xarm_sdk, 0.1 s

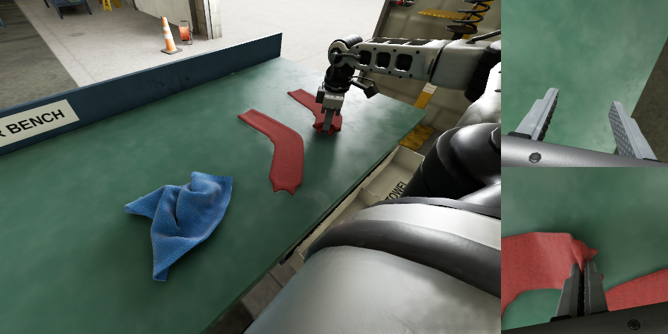R 344 -598 273, -1 -5 -100, -44 89 -4, 3. L 372 273 431, 0 0 -100, -100 -1 0, 59. Base. Head -43 46. Camera 99 -55 658, 51 -48 -72, -68 -73 0
right.set_servo_cartesian([344.3, -597.7, 272.9, -177.4, -1.9, -153.7])
right.set_gripper_position(24)
left.set_servo_cartesian([372.1, 272.8, 430.7, 179.9, 0.1, -89.2])
left.set_gripper_position(454)
base.move(0.0, 0.0, 0.0)
head.move(-43.1, 45.8)

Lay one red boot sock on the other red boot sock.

right.set_servo_cartesian([350.7, -603.6, 302.8, -175.8, -3.4, -151.7])
right.set_gripper_position(12)
left.set_servo_cartesian([372.2, 272.7, 430.6, 179.9, 0.2, -89.2])
base.move(-0.1, 0.0, 0.0)
